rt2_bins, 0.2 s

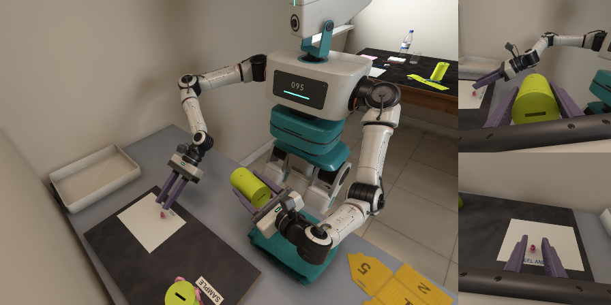R 655 -174 80, 82 3 -57, 3 -100 0, 31. L 482 62 207, -26 -96 -14, -92 20 35, 69. Base. Camera 848 382 715, -54 -57 -62, -70 71 -5

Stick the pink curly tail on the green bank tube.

0 128 128 128 128 128 128 193 126 128 129 118 90 125 126 128 128 128
